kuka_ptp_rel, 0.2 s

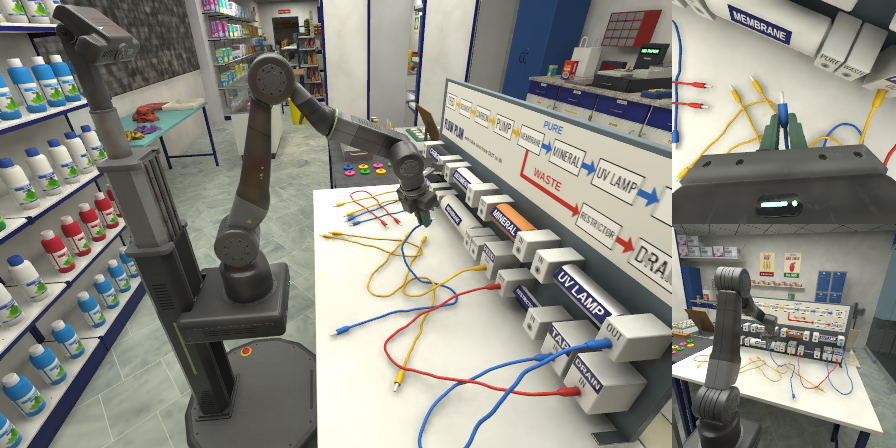R joints -6 27 87 13 45 -31, 598 24 145, 35 19 -92, 48 -87 0, 12. Torso joints 387. Base. Camera 305 -789 635, 4 86 -51, 100 -7 -5

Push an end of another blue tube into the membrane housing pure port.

PTP_REL {A1 -0.76, A2 2.70, A3 0.23, A4 -6.48, A5 -4.95, A6 16.05}
GRIP(0.0)
